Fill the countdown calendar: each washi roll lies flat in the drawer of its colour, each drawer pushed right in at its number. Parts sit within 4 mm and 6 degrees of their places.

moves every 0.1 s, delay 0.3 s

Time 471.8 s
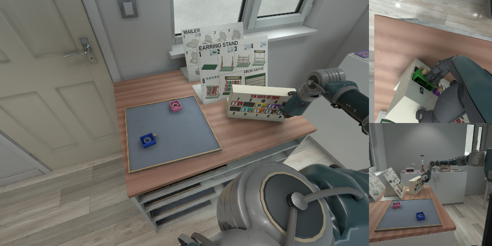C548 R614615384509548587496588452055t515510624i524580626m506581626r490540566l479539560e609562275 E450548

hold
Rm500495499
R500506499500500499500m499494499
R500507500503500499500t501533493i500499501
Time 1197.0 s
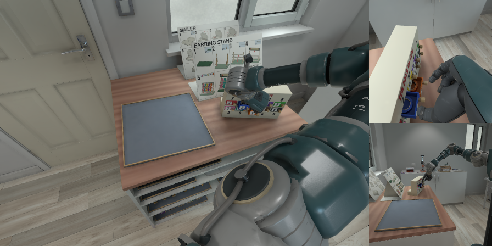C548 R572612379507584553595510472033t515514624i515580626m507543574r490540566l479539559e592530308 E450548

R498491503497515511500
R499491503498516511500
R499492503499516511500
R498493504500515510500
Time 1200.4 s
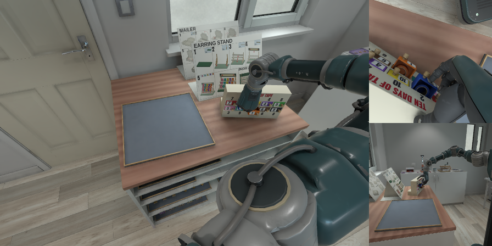C548 R569617388503564577497577436048t514499624i515582626m507543574r490540566l479539559e599535301 E450548

R499502502502500500500t502523499
R499503502502500500500t502523499i500497500
R499503501501500499500t502523498i500495500
Rt502523498
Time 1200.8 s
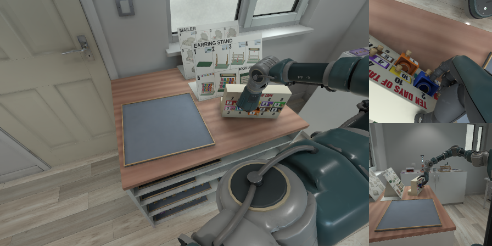C548 R569616389503558581498581442045t514504624i515584625m507543574r490540566l479539559e599534299 E450548

Rt502524498i500494500
Rt502524497i500493500
Rt502524497
Rt502525497i501493500
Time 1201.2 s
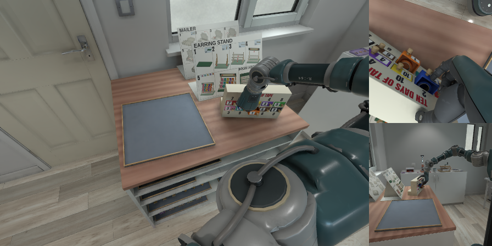C548 R569616390503556583498583444042t515508624i515585625m507543574r490540566l479539559e599534299 E450548

R499505500500500500500i501492500
R499505500501500500500t503526496
R499505500502500500500i501491500
R499506500503500499500
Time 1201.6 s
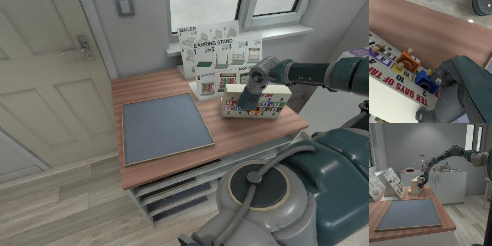C548 R569615390503556583498583444040t515509624i514584625m507543574r490540566l479539559e599534299 E450548

R499506500503500499500i501491500
Rt502526496
Ri501491500
Rt502526496
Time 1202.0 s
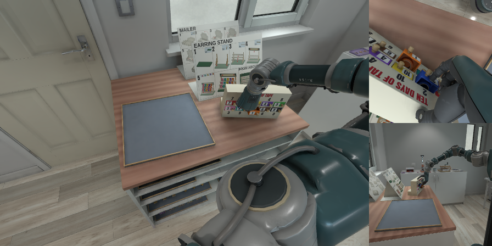C548 R569615390503552585498585448039t515510624i515583625m507543574r490540566l479539559e600534298 E450548

Rt502527496
hold
R500505500501500500500
R500505500504500500500t502528496
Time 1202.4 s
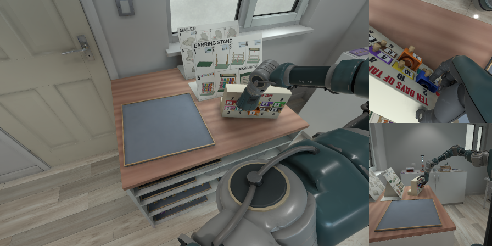C548 R569616390503551586498586449038t515510624i515582626m507543574r490540566l479539559e600534298 E450548

R500506501506500499500
R500506501507500499500
R499506501507500499500i500491500
R499506501507500499500i500492499
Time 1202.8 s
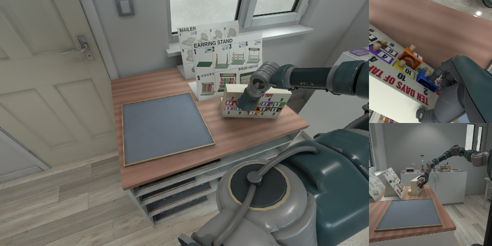C548 R569615391503547588498588453037t515511624i515582626m507543574r490540566l479539559e600533297 E450548

R500506501507500499500i500492499
R500506501508500500500
R499506501508501500500
R499506501507501499500i501493500
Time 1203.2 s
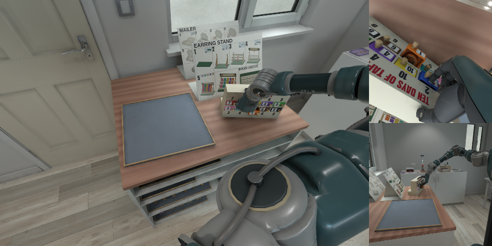C548 R569616391503537593499593463035t515512624i515581625m507543574r490540566l479539559e600534296 E450548

R499505501505500499500i501494500
Rt504526496
hold
Ri501495500
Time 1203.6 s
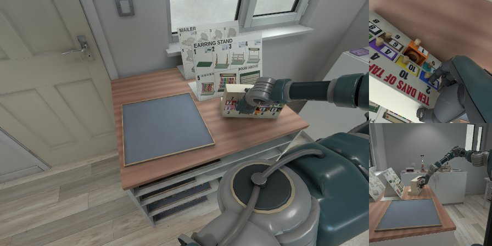C548 R569616392504527596499596473035t515512624i515580625m507543574r490540566l479539559e602536295 E450548

Rt503525495
R500503500498500500500i500495500
R500502499494500500500
R500497499491501500500t503522496i500497500
R500491499489501500500i501500500
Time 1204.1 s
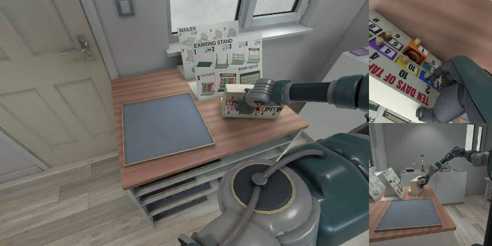C548 R569616392503527596499596473035t515512625i515581625m507543574r490540566l479539559e602536295 E450548

R500489499488500500500t502518497i500505500
R500488498489500500500t502513498i500506500
R500492497493500501500t501507499i499504500
Rt501501500
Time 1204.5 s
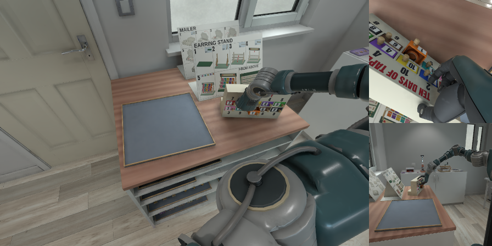C548 R569613392504539592499592461025t516521623i516578625m507543574r490540566l479539559e600533295 E450548

Rt500496501i500501500
Rt500492501
Rt498487502
Rt498487501
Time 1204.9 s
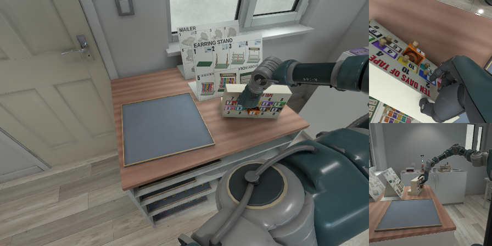C548 R569611391503546589498589454021t517528623i515583625m507543574r490540566l479539559e599531296 E450548

R498499499t499490501
R498497496
R499495493t500497500
R500492488499499499500
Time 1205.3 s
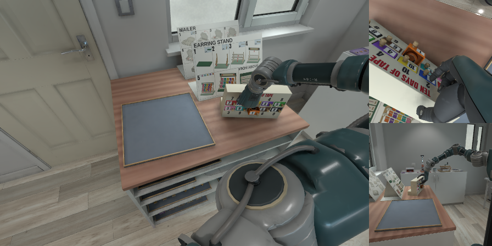C548 R569611391503546589498589454035t516514625i515584625m507543574r490540566l479539559e599531296 E450548

R500491485498498498500t500502500i500498500
R502493486496494497500t500508500i500492500
R504497489493490495500t500511500i500488500
R506500492491487493500t500511500i500488500
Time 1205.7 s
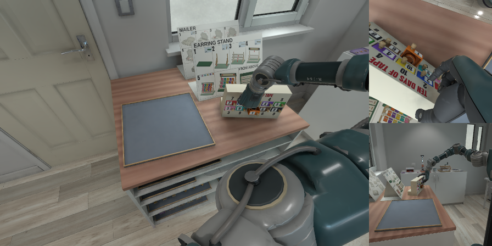C548 R569609388503547588499588453039t515510625i515584625m507543574r490540566l479539559e600529293 E450548

R506501493491486493500t500510500i500495500
R506502494491486492500t500503500i500495500
R506502494491486491500t500504500i500496500
R506502494491486490500t500506498i501493498m500500499e498502507
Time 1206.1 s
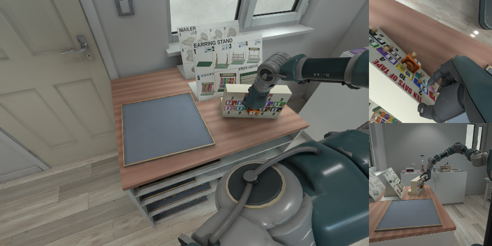C548 R571608383494556583514583445021t515522625i515571626m507543574r490540566l479539559e600527291 E450548

R507502494492487490500t500502500i500498500m499500500
R507503495493487489500
R507504495494487488500
R507504495494487488500
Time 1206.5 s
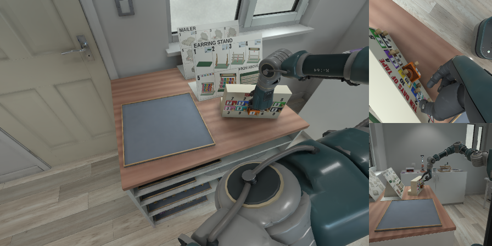C548 R574610381486567573536572440011t516528624i516565625m507543574r490540566l479539559e599526292 E450548

R506504495494487488500
R507504496495487488500
R507505496496487487500
R507506497497487487500
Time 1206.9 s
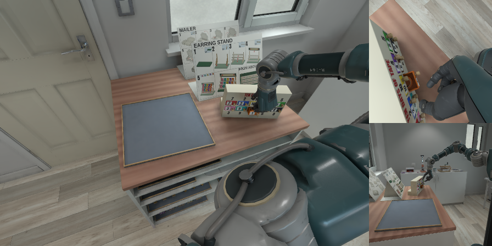C548 R577612378485576563558558443013t515527625i516566626m506543574r490540566l479539559e598524294 E450548

R506506498498487486500
R506506500499488486500
R506507501500488486500
R506508503501488486500
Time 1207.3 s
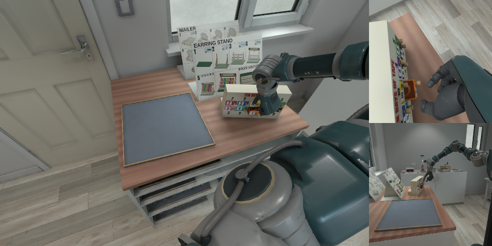C548 R581615377488582556577543454013t515527625i516566626m506543574r490540566l479539559e596522297 E450548

R505508504502488486500
R505507506503488486500e497508510
R504507507504488486500e497508510
R503507508506488487500
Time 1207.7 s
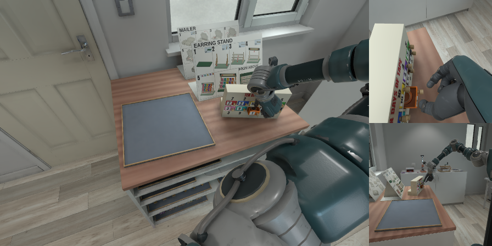C548 R584618378495584554592526469013t515527625i516566626m506543574r490540566l479539559e593522301 E450548

R503506508507489487500
R501505507506491490500
R500504505504493493500
R500502502503496496500
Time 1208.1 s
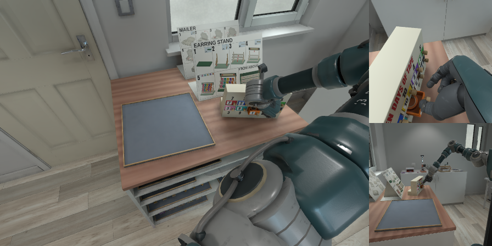C548 R586621381501580559599508487013t515527625i516566626m506543574r490540566l479539559e591524305 E450548

R500500500
hold
hold
Re502503499
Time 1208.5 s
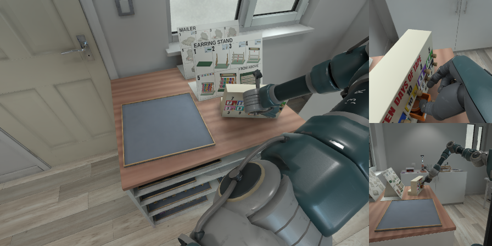C548 R586622384502577564600500496013t515527625i516566626m506543574r490540566l479539559e590526308 E450548

Re507510496
Re511513492
Re511516492
Re511516491
Re510517492
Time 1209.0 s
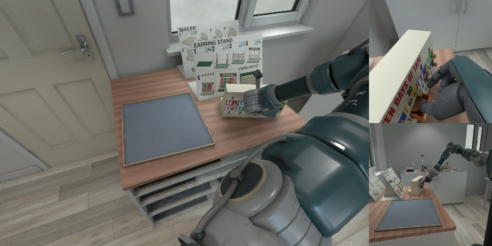C548 R587622384503577564600500496013t515527625i516566626m506543574r490540566l479539559e592527307 E450548

R500500499e509518493
Re509517492
Re509518491
Re507518493
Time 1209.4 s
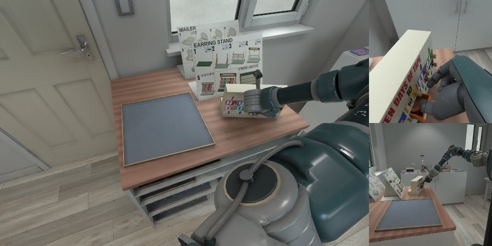C548 R586622384502577564600500496013t515527625i516566626m506543574r490540566l479539559e596533303 E450548

R499500499e507518492
Re505513494
hold
R499499499
